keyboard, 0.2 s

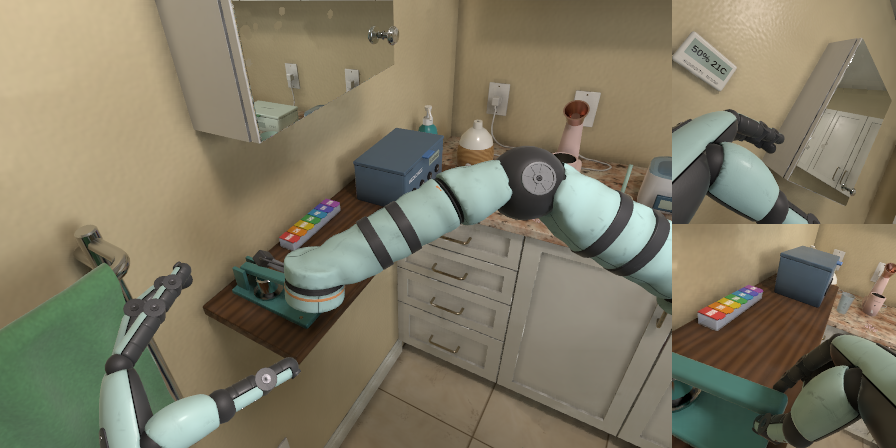R -91 511 547, -43 85 30, 57 0 82, 14, tips 14 20 105, 13 57 106, 5 37 57. L -93 214 199, 59 -4 81, 75 41 -52, 81, tips 13 10 103, 18 -89 104, 3 -89 105. Camera 586, -5 57 82, 100 10 0

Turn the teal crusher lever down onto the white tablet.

R> d8 r15 s6 z13 thumb 0 -8 0 index 0 9 -1 middle 0 0 2
